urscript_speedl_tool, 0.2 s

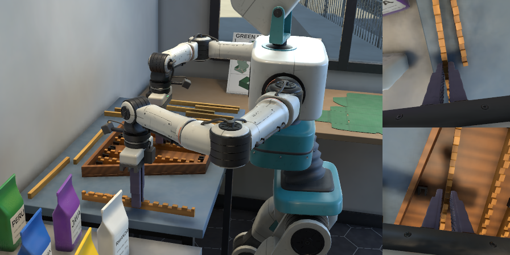R -85 720 1618, 0 100 0, -21 0 -98, 16. L -124 728 1224, 0 100 0, 24 0 97, 9. Base. Camera 1617, 1 39 92, 100 -2 0

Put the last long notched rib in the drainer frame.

speedl(in_tool([0.031, -0.131, -0.128, 0.00, 0.00, 0.00]), a=5) # right
rq_move(223) # right
speedl(in_tool([0.017, 0.106, -0.146, 0.00, -0.02, 0.00]), a=5) # left
rq_move(255) # left
set_base([0.000, 0.000, 0.00])
